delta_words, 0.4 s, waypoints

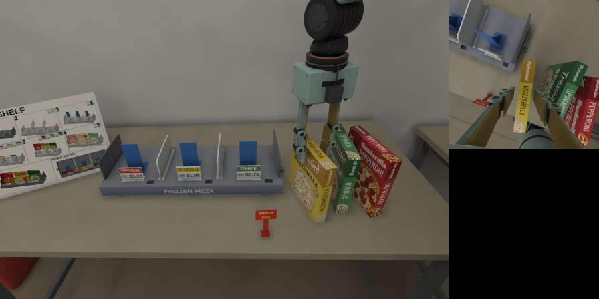R 220 430 595, 1 100 0, 98 -1 20, 56. Base. Camera 625, -3 57 82, 100 6 0

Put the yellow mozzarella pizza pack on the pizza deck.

R right 1 down 8 tipaway 0 B500500500
